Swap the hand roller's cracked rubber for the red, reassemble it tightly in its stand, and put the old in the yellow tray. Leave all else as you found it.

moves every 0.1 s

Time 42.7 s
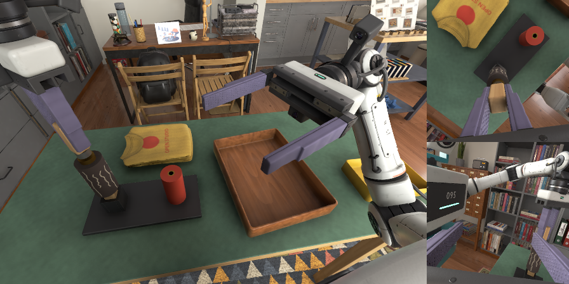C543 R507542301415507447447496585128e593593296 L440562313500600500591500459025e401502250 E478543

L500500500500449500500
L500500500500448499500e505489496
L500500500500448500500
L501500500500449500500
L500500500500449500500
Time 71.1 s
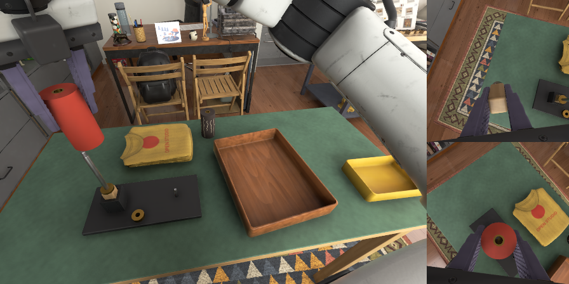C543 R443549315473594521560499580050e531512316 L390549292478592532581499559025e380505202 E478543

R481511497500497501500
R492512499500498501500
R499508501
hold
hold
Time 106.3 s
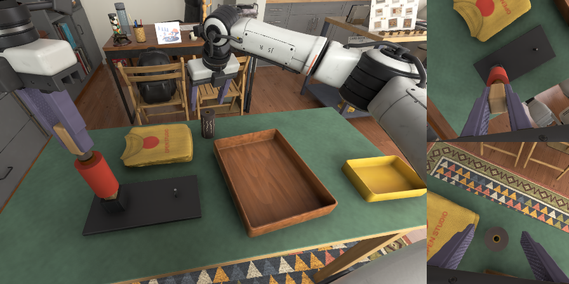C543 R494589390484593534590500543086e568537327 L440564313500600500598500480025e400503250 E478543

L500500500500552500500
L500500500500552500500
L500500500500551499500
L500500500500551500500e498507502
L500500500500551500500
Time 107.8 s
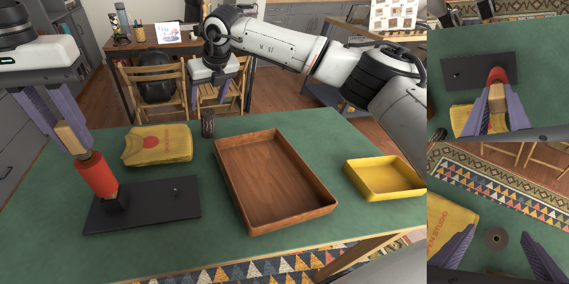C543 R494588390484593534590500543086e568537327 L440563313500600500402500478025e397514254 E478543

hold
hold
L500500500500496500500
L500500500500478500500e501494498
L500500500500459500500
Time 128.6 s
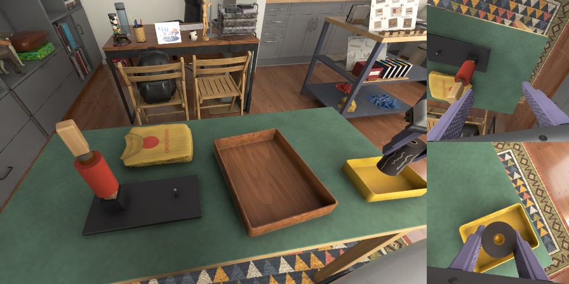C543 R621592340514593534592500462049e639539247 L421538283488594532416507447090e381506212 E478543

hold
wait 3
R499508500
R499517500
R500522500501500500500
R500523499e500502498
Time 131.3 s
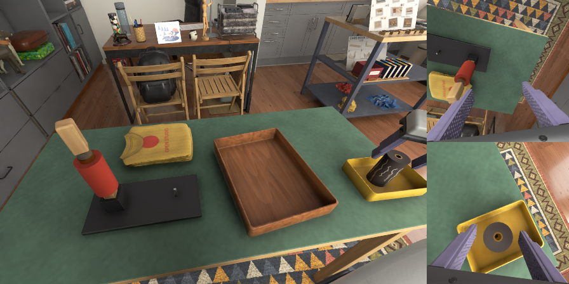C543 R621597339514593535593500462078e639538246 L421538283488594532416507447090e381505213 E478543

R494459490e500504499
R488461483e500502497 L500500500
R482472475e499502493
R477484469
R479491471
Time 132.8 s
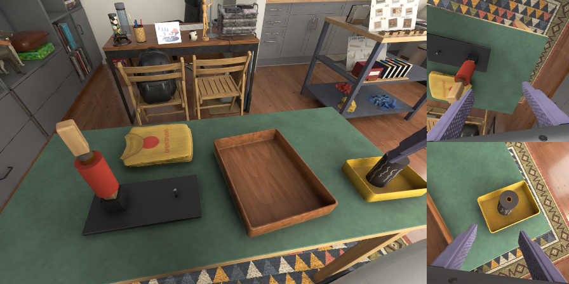C543 R607578319514593535592500462078e638541238 L421538283488594532416507447090e381506213 E478543

hold
hold
hold
hold
hold
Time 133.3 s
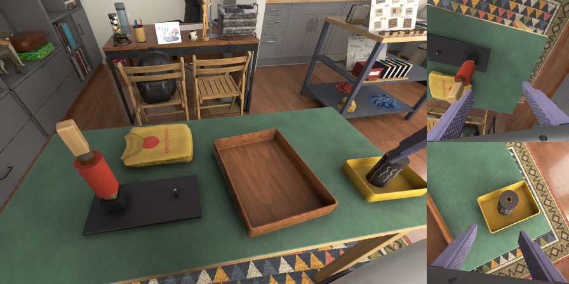C543 R607578319514593535592500462078e638541238 L421538283488594532416507447090e381506213 E478543

done
